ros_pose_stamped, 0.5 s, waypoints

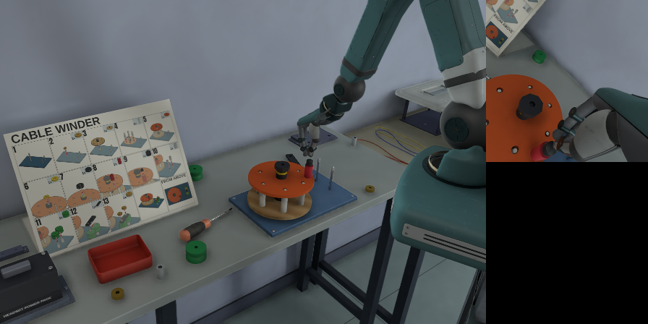R 439 -154 179, -8 3 -100, 91 -41 -9, 0, tips 15 41 124, 24 50 125, 6 51 125. Base. Camera 41 937 787, 42 -76 -49, -86 -50 3
pose: {position: {x: 0.4391, y: -0.1537, z: 0.1794}, orientation: {x: -0.838, y: -0.543, z: 0.024, w: 0.036}}
gripper: {position: 0.0000}
thumb: {thumb_x: 0.0152, thumb_y: 0.0410, thumb_z: 0.1241}
index: {index_x: 0.0242, index_y: 0.0504, index_z: 0.1251}
middle: {middle_x: 0.0064, middle_y: 0.0513, middle_z: 0.1247}
base: {forward: 0.0000, left: 0.0000, turn_left: 0.000}

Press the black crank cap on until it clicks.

pose: {position: {x: 0.4385, y: -0.1531, z: 0.1634}, orientation: {x: -0.839, y: -0.543, z: 0.024, w: 0.036}}
thumb: {thumb_x: 0.0152, thumb_y: 0.0443, thumb_z: 0.1229}
index: {index_x: 0.0229, index_y: 0.0481, index_z: 0.1250}
middle: {middle_x: 0.0060, middle_y: 0.0494, middle_z: 0.1244}
